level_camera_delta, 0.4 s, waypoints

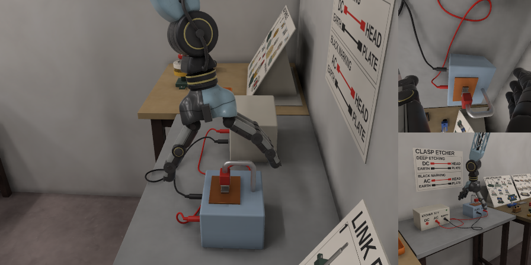R 25 440 677, 17 97 -18, 99 -17 0, 152, tips 0 -111 164, 30 109 165, 0 109 165, -30 109 166. Camera 547, -2 46 89, 100 5 0

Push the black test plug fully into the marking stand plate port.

R501539501500500500500t500500500i500500500m500500500r500500500
